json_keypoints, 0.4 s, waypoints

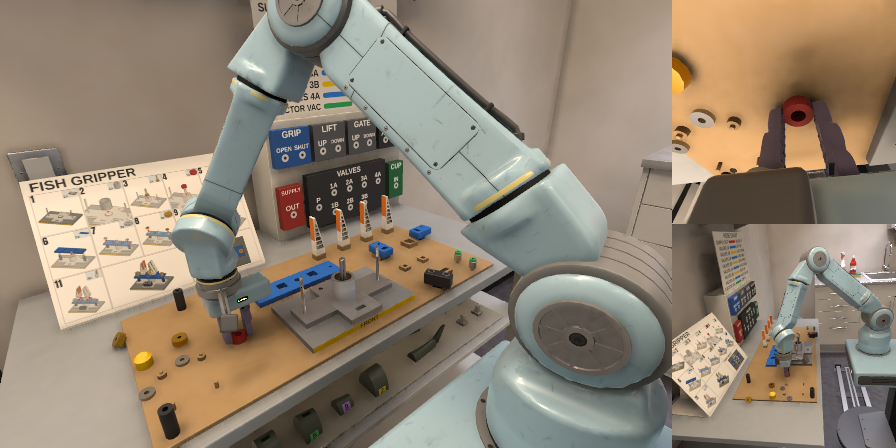R 479 220 26, 0 -1 -100, 0 -100 1, 25. Base. Camera -29 343 410, 76 -53 -37, -59 -80 -6
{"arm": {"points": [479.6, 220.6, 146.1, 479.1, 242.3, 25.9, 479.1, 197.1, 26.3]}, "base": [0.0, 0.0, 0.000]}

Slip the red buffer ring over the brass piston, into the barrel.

{"arm": {"points": [475.7, 198.4, 207.0, 475.1, 217.7, 86.9, 475.1, 177.4, 87.2]}}
